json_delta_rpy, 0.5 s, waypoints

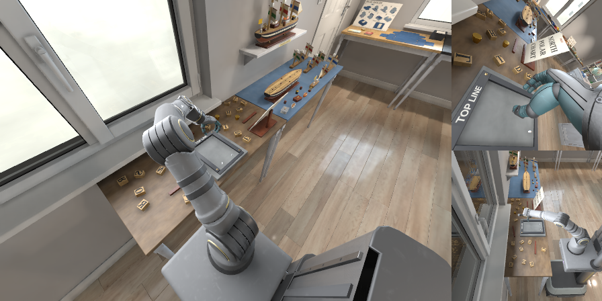R 449 -302 130, 0 -1 -100, -37 -93 1, 41, tips 13 15 104, 18 67 105, 3 69 105. Base. Head -48 50. Camera -9 101 699, 43 -48 -76, -75 -67 0

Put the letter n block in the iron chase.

{"arm": {"position": {"x": 49.2, "y": 158.2, "z": -44.8}, "rotation": {"roll": 0.1, "pitch": 0.2, "yaw": 25.0}, "grip": 0.57, "thumb": {"thumb_x": -0.4, "thumb_y": -4.8, "thumb_z": 0.5}, "index": {"index_x": 0.0, "index_y": 1.8, "index_z": 0.1}, "middle": {"middle_x": 0.0, "middle_y": -0.3, "middle_z": 0.5}}, "head": {"pan": 0.1, "tilt": 0.0}}
